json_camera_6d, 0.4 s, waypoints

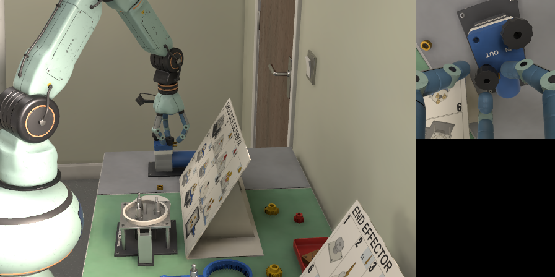R -117 -3 1896, 1 91 41, 68 -31 67, 39, tips 0 -28 146, 23 14 146, -24 14 146. Base. Camera 878, 0 -92 -40
{"arm": {"position": [-0.117, -0.003, 1.896], "rotation": [-0.737, -0.268, 0.620, 0.675, -0.306, 0.671], "gripper": 0.039, "thumb": [0.000, -0.028, 0.146], "index": [0.023, 0.014, 0.146], "middle": [-0.024, 0.014, 0.146]}, "base": [0.000, 0.000, 0.000]}

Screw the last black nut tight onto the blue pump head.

{"arm": {"position": [-0.117, -0.003, 1.896], "rotation": [-0.789, -0.244, 0.564, 0.614, -0.326, 0.719], "gripper": 0.008, "thumb": [0.000, -0.017, 0.144], "index": [0.012, 0.007, 0.143], "middle": [-0.011, 0.006, 0.143]}, "base": [0.000, 0.000, 0.000]}
